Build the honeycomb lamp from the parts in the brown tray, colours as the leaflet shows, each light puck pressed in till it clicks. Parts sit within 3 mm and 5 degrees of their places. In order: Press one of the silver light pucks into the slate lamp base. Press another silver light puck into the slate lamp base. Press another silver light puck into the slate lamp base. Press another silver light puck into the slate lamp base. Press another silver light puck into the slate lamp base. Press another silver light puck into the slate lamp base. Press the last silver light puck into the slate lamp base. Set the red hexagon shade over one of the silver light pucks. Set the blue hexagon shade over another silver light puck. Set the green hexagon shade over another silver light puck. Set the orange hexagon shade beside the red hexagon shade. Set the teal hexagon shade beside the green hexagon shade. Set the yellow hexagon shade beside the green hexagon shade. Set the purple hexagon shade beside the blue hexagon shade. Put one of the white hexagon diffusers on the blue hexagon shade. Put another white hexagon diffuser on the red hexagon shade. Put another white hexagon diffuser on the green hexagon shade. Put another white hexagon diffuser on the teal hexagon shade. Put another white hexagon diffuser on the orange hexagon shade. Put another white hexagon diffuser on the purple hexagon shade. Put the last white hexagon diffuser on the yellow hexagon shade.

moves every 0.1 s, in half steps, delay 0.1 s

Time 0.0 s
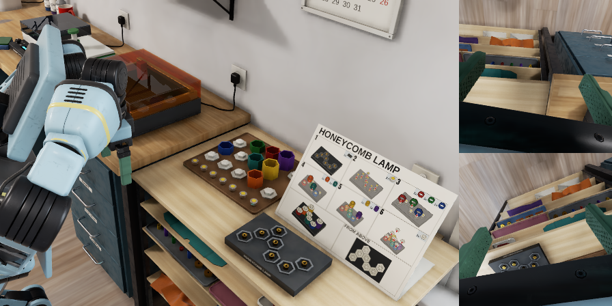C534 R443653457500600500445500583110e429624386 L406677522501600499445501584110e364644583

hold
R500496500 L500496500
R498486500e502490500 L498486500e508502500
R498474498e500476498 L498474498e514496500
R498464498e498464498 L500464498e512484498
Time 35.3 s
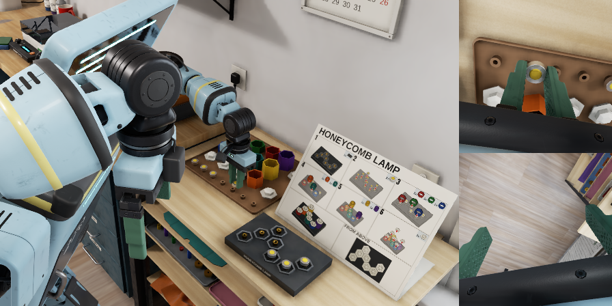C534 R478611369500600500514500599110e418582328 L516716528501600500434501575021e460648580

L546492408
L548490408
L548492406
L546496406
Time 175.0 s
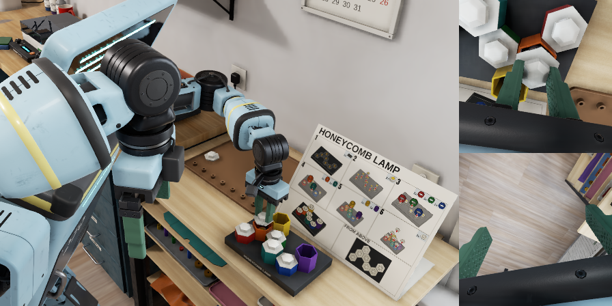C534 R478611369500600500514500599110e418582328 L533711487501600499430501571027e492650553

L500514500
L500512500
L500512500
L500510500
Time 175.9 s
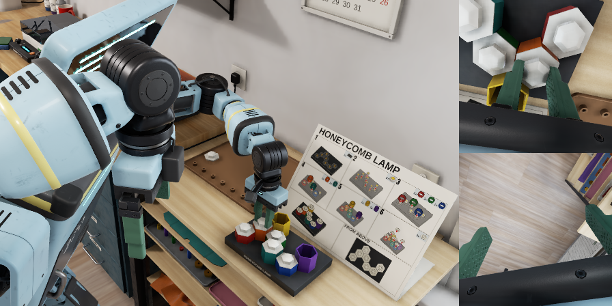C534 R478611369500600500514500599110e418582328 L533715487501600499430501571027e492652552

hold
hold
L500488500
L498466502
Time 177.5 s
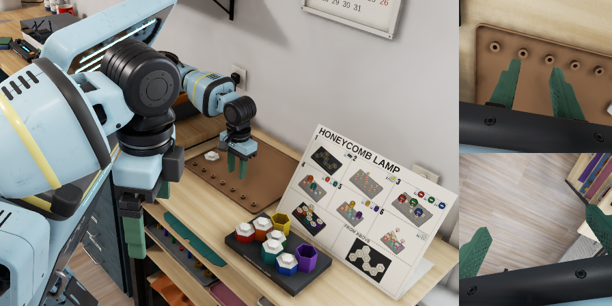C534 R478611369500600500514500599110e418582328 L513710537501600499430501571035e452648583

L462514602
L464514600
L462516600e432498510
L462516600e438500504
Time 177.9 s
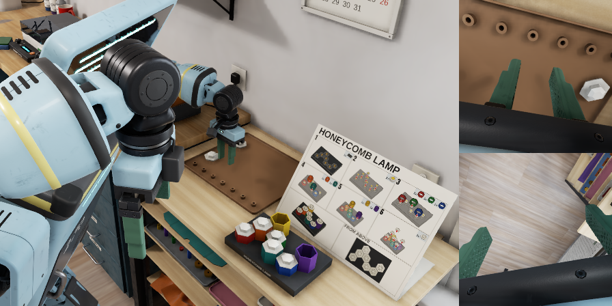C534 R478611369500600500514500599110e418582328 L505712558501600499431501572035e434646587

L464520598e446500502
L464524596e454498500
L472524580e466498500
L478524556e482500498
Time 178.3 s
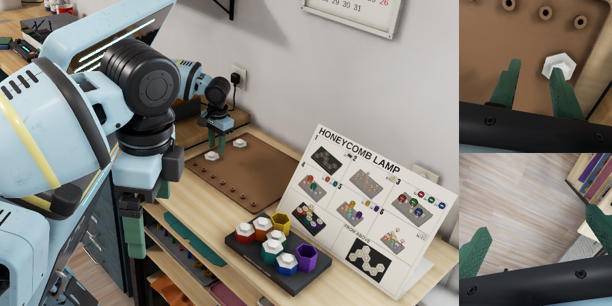C534 R478611369500600500514500599110e418582328 L497717580501600499431501572035e421646588

Re500504502 L488518532
L494512512
hold
hold
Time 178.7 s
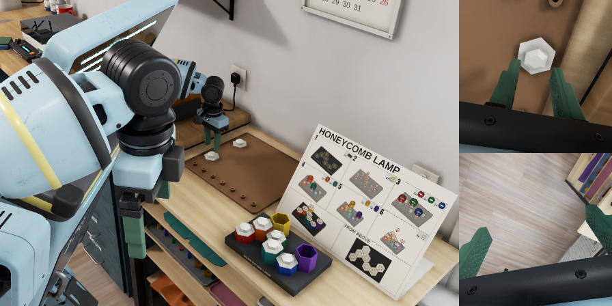C534 R478611369500600500514500599110e418582328 L494720588501600499431501572035e419645588

hold
L500516500
L500534498e508506500
L500540498e510512502
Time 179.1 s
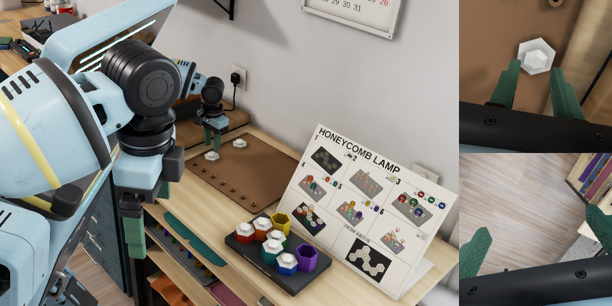C534 R478611369500600500514500599110e418582328 L494722588501600500431501572035e419645588

Re500496498 L500534500e510508500
L502520500
L496518500
hold
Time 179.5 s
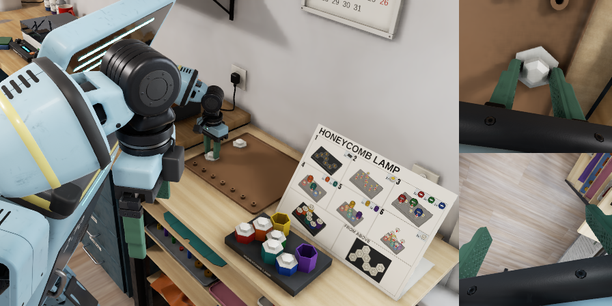C534 R478612369500600500514500599110e418582328 L493730588500600500431501572035e422647588

hold
L500500500500500500495
hold
L500500500500500500495
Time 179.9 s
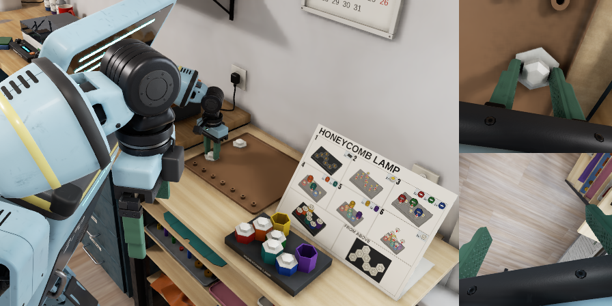C534 R478611369500600500514500599110e418582328 L494730588501600500431501572030e422647588

hold
L500500500500500500495
hold
L500496500500500500495
L500476500
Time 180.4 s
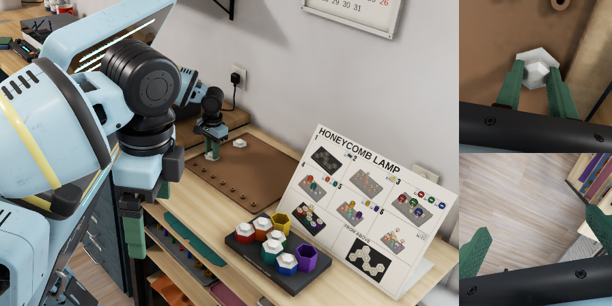C534 R478611369500600500514500599110e418582328 L494730588501600500431501572027e422647588

L504454492500500500504
L516448462
L528452430
L538462410
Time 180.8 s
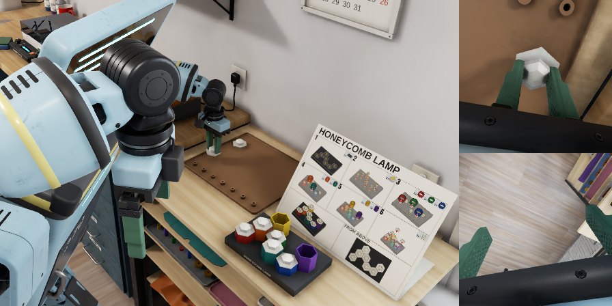C534 R478611369500600500514500599110e418582328 L496720583501600500431501572027e421646588

L542470404
L542478402
L542480402
L544482402500500500500
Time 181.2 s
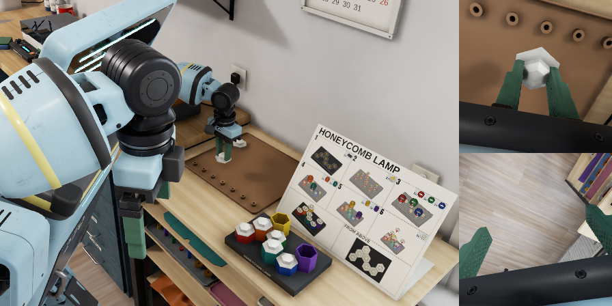C534 R478611369500600500514500599110e418582328 L505714562501600500431501572027e431646588

L546484404
L546484402
L546484402
L548486402e592496464
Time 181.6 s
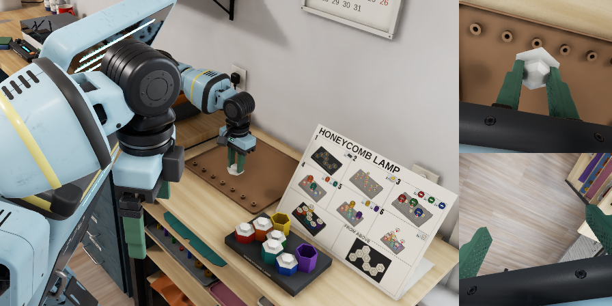C534 R478611369500600500514500599110e418582328 L516710538501600500431500572027e454648583

L548488402e590496458
L550488404e588498452
L548490404e586500444
L548490406e582498438
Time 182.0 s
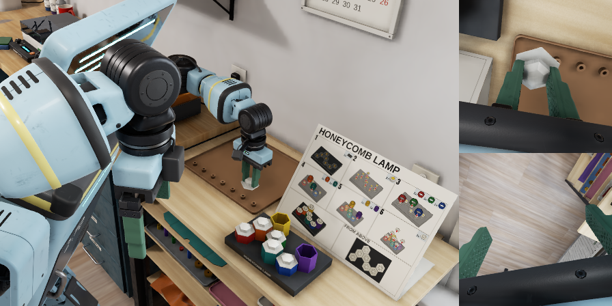C534 R478612369500600500514500599110e418582328 L526708520500600500431500572027e468648575

L550490404e578496434
L550494404
L552492404
L552492404
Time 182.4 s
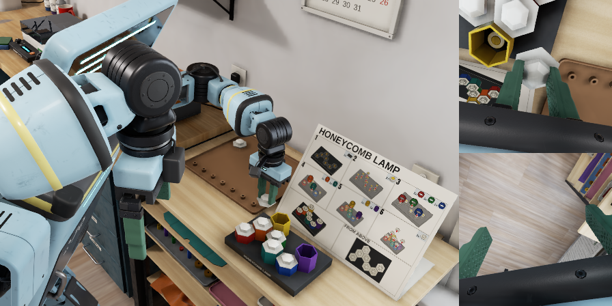C534 R478612369500600500514500599110e418582328 L537706499500600500431500572027e486647561

L552496406
L554496406
L554498406e546496402
L552502408500498498500e540496398
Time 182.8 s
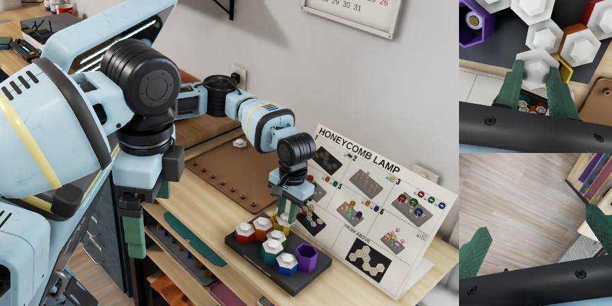C534 R478611369500600500514500599110e418582328 L548705478500600500431500572027e499648541

L550504414e530500402
L538512432
L526512456
L514510480
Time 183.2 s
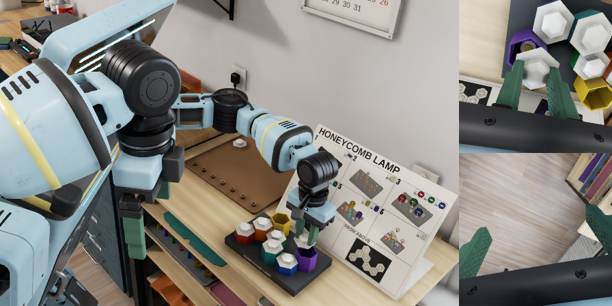C534 R478612369500600500514500599110e418582328 L557707461500600500430500571027e506648520

hold
hold
hold
L500506502
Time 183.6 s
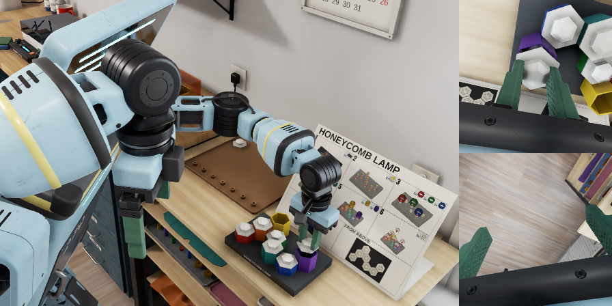C534 R478611369500600500514500599110e418582328 L559707460501600499430501571027e507649517

L502514502
L502516502
L500514502
L500512500
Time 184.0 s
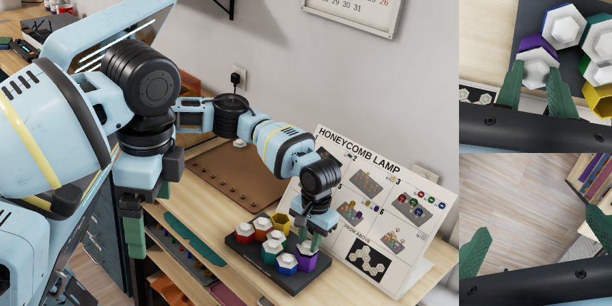C534 R478611369500600500514500599110e418582328 L559710460501600500430501571027e506650517

L500512500
L500512500
L500510500
L500506500
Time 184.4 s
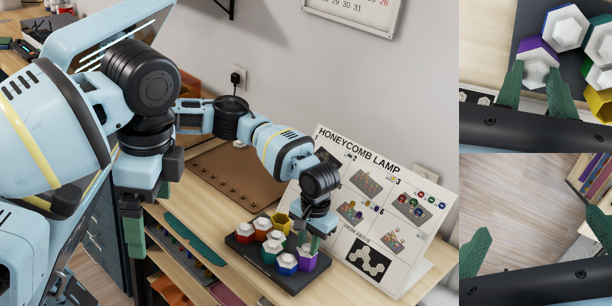C534 R478611369500600500514500599110e418582328 L559713460501600500430501571027e506651517

hold
hold
L500504500500500500510
L500504500500500500508
hold
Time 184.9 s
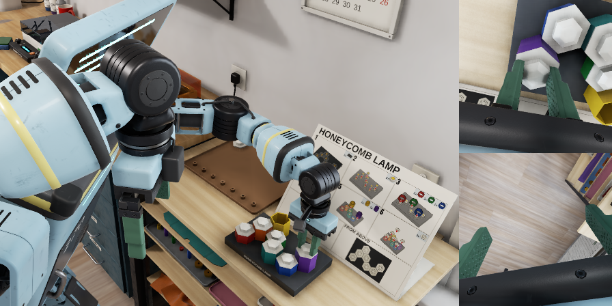C534 R478611369500600500514500599110e418582328 L559713460501600499430501571034e506652517

hold
L500488500
L500466500
L488452518
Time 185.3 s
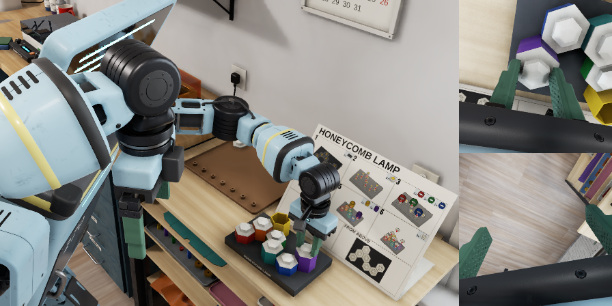C534 R478612369500600500514500599110e418582328 L559712460501600499430501571035e506651517

L464460552500502500500e486474572
L448478580e474482600
L442492592500504500500e464492608
L442500596500504502500e456498604
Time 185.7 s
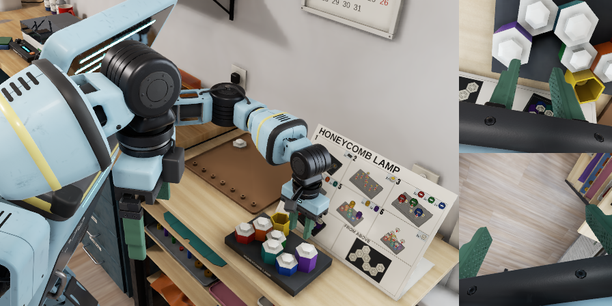C534 R478611369500600500514500599110e418582328 L552704470501600499431501572035e504647530

L442506598500504502500e450502600
L446504600500504502500e442500596
L448506602500504502500
L452506600500504502500
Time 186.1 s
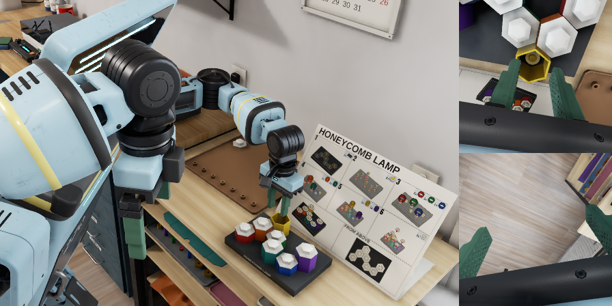C534 R478612369500600500514500599110e418582328 L540705491501600499433501574035e493647552

L456510602500504502500
L460508604500506500500
L462508604500506500500
L464508604
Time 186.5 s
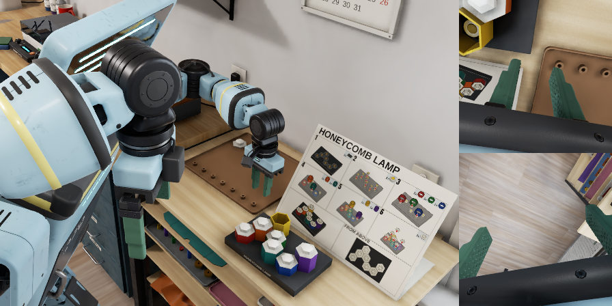C534 R478612369500600500514500599110e418582328 L530706513501600499436502577035e477648569

L468510606502504502500
L472510606502506500500
L476512608500506500500
L478512610500506500500
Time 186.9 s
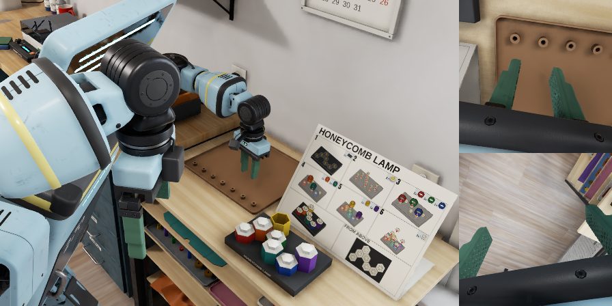C534 R478611369500600500514500599110e418582328 L523708536501600499439501579035e460648580

L482512610
L486512608500504500500
L488512608500504500500
L490514610502504500500
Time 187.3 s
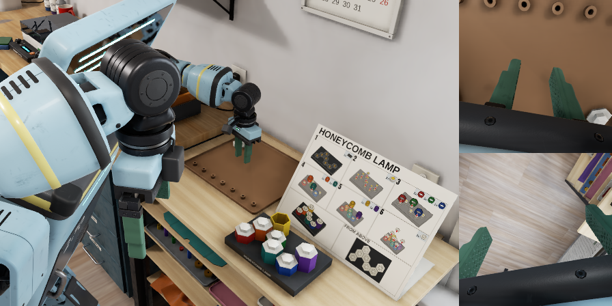C534 R478611369500600500514500599110e418582328 L518711562501600499442501581035e444647586

L494514612502504500500
L498516610500506500500
L502518610
L504520608502504500500
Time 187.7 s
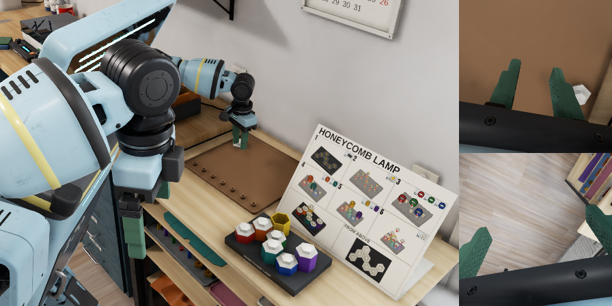C534 R478611369500600500514500599110e418582328 L517714587501600499445502583035e441647586

L506520606502504500500
L506522590
L506522566
L504518536
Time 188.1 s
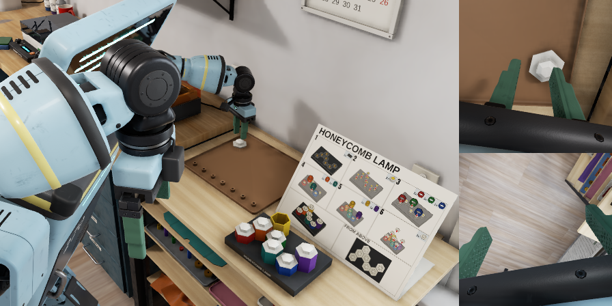C534 R478611369500600500514500599110e418582328 L518719607500600499446501584035e447649585

L504508514
L502502502
hold
hold
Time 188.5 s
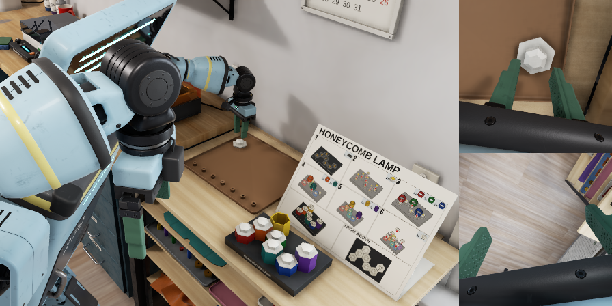C534 R478611369500600500514500599110e418582328 L518720611501600499446501584035e448649584

L500518500
L500534498
L500540498
L500534500
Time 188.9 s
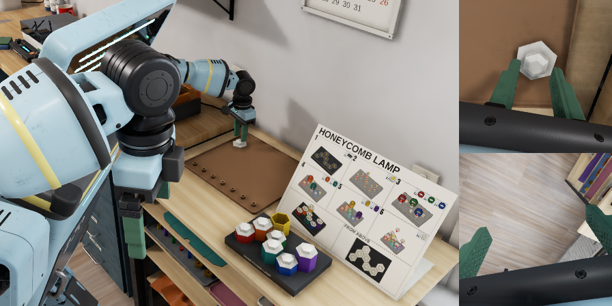C534 R478611369500600500514500599110e418582328 L518725610500600499446501584035e449650584

L500522500
L500510500
hold
hold
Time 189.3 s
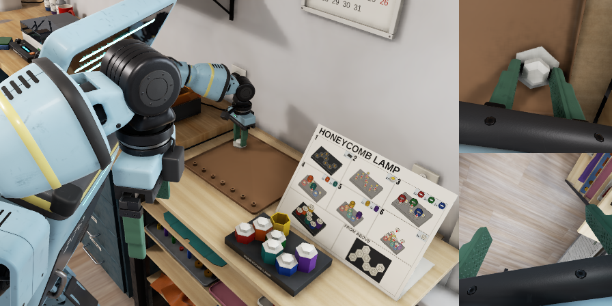C534 R478611369500600500514500599110e418582328 L518729611501600500446501584035e450651584

L500500500500500500495
hold
L500500500500500500495
hold
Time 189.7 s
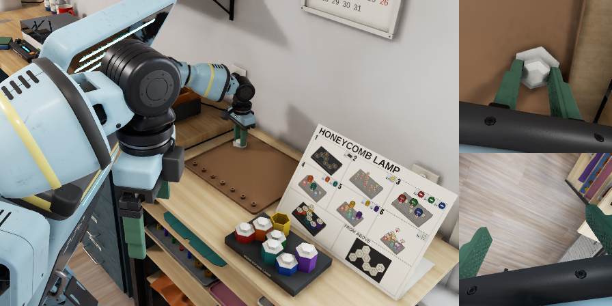C534 R478611369500600500514500599110e418582328 L518729611501600500446501584027e450651584

L500500500500500500495
hold
L500496500500500500495
L500478500500500500504
L500458494
L498448462
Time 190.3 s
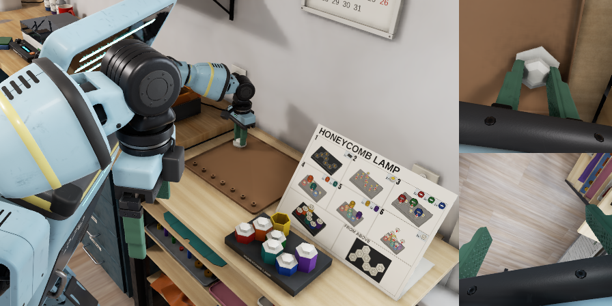C534 R478611369500600500514500599110e418582328 L518727611501600500446501584027e449651584

L494448430500498500500
L494458410500496500500
L496468400
L498476398498496502500
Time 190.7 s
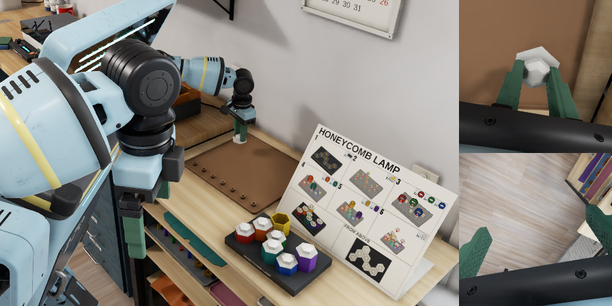C534 R478611369500600500514500599110e418582328 L518716595501600500445500583027e442647586

L500478398498494502500
L504482398498494500500
L508482396500494500500
L510484396500494500500
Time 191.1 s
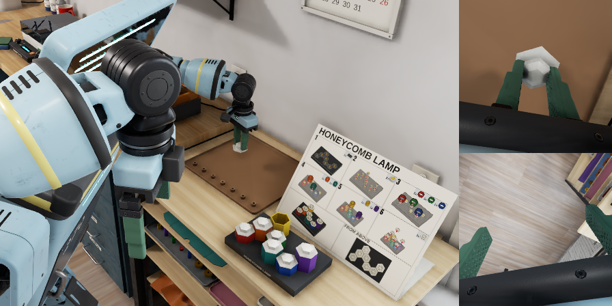C534 R478611369500600500514500599110e418582328 L518712576501600500442501581027e442647586

L514486396498494500500
L516488398498494502500
L520488398500494500500e556504482
L522488400500494500500
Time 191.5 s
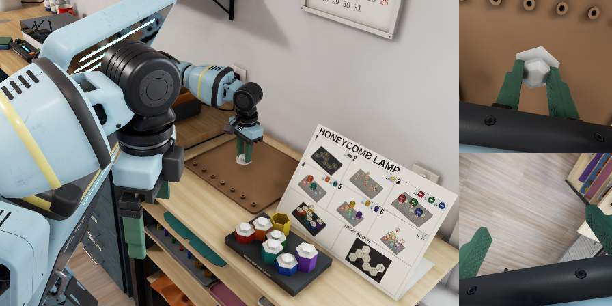C534 R478611369500600500514500599110e418582328 L521709553500600500438501579027e450649584

L526488398500494500500
L526492400500494500500
L530492402500496500500
L534492402498496500500
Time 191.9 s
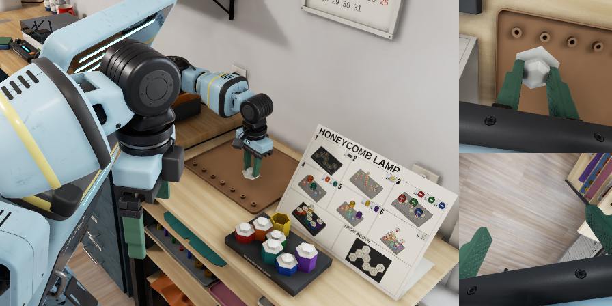C534 R478611369500600500514500599110e418582328 L526707531501600500435500576027e465650577

L538494402498494500500
L540496404500494500500
L542498404500496500500e572500432
L544502410500496498500e564500430
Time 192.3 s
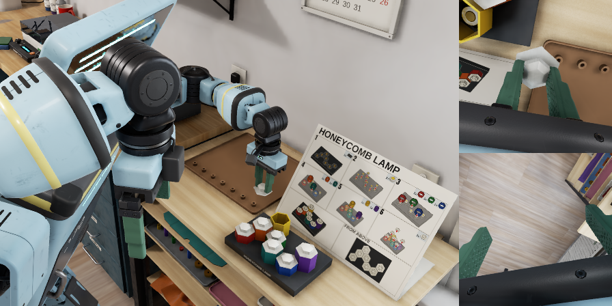C534 R478611369500600500514500599110e418582328 L534705510500600500432500573027e481653565

L544504416500496498500
L534510434
L524514458
L512508482
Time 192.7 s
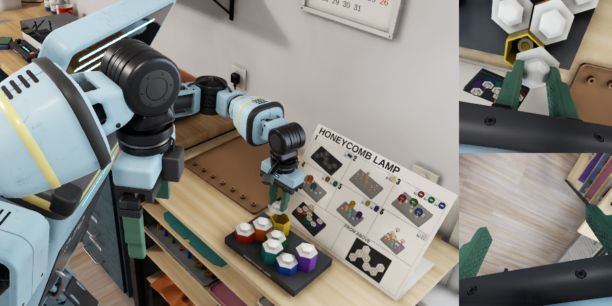C534 R478612369500600500514500599110e418582328 L543706492500600500430500571027e493653551

hold
L500500500
hold
L500502500
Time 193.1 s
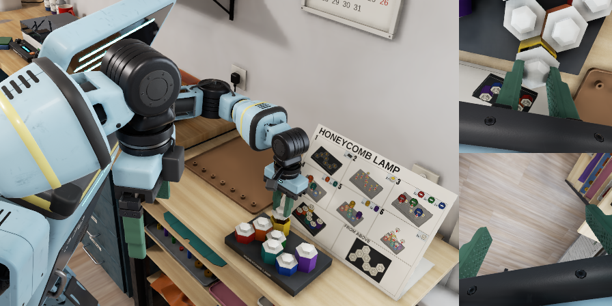C534 R478611369500600500514500599110e418582328 L545707490501600500430501571027e494654549

L500508500
L500512502498500500500
L500514502
L500512500
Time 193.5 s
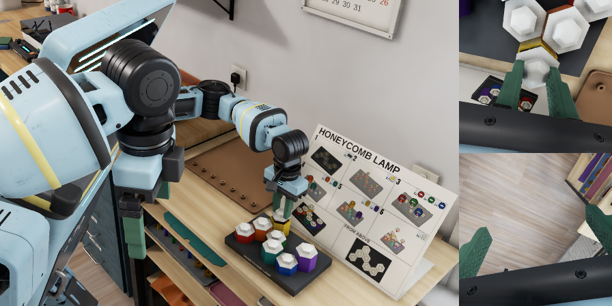C534 R478611369500600500514500599110e418582328 L545710490501600499430501571027e494655549

L500512498
L500510500
L500510500
L500510500
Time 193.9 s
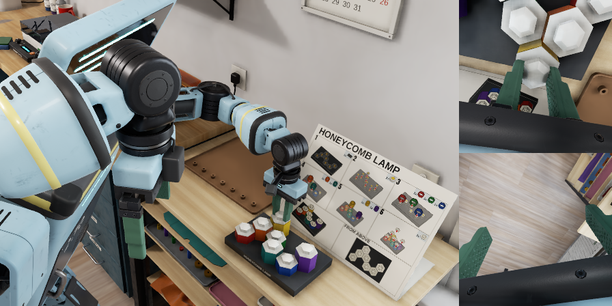C534 R478611369500600500514500599110e418582328 L545712490501600499430501571027e494656549

hold
hold
L500504500500500500510
L500504500500500500508
L500502500
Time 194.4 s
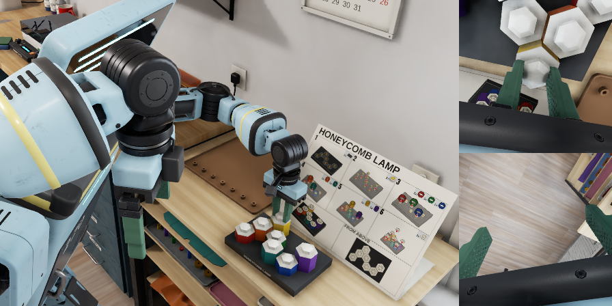C534 R478611369500600500514500599110e418582328 L545713490501600499430501571032e494656549

hold
L500498500
L500492500
L500480500500500500540
